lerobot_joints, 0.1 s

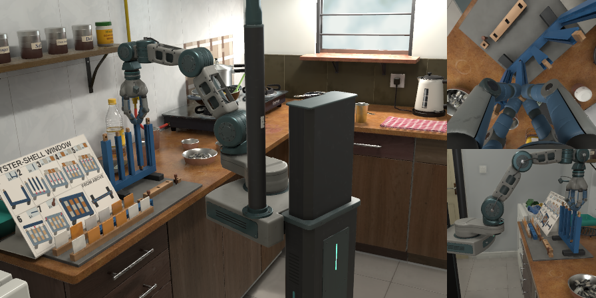R joints 6 -24 26 65 -4 89 2, 635 125 1088, 0 0 -100, 94 34 0, 6, tips 0 -12 157, 10 0 157, 0 14 157, -10 0 157. Torso joints 587. Base. Camera -1015 1099 1548, 73 -62 -30, -66 -75 -4
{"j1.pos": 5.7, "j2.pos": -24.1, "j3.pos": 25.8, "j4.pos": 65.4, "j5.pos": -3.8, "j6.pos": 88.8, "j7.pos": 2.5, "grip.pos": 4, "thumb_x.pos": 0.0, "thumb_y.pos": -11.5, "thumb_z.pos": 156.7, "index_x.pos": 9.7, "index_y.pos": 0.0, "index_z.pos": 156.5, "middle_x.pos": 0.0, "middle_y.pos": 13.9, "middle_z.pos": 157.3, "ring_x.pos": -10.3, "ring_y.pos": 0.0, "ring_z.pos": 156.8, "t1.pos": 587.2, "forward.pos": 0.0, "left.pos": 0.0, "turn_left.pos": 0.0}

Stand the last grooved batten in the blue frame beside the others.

{"j1.pos": 5.9, "j2.pos": -24.2, "j3.pos": 25.6, "j4.pos": 66.2, "j5.pos": -4.1, "j6.pos": 88.1, "j7.pos": 2.7, "grip.pos": 0, "thumb_x.pos": 0.0, "thumb_y.pos": 9.9, "thumb_z.pos": 142.6, "index_x.pos": -20.3, "index_y.pos": 0.0, "index_z.pos": 134.5, "middle_x.pos": 0.0, "middle_y.pos": -19.0, "middle_z.pos": 133.7, "ring_x.pos": 20.4, "ring_y.pos": 0.0, "ring_z.pos": 133.7, "t1.pos": 587.2, "forward.pos": 0.0, "left.pos": 0.0, "turn_left.pos": 0.0}
